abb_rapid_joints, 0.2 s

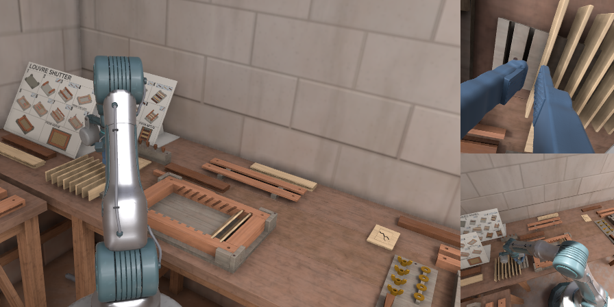R joints -28 25 97 0 57 47, 520 259 68, 1 1 -100, 34 94 1, 14. Torso joints 27. Base. Camera -662 -289 761, 90 13 -42, 18 -98 10
MoveAbsJ [-27.8,25.1,97.2,0.1,56.6,47.3], vmax, fine, tool0;
g_MoveTo 14.0;
Set_torso [27.3];
Set_base [0.0,0.0,0.0];

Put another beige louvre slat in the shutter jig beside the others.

MoveAbsJ [-29.0,26.6,94.9,-0.4,57.8,48.8], vmax, fine, tool0;
Set_base [-0.1,0.0,0.0];
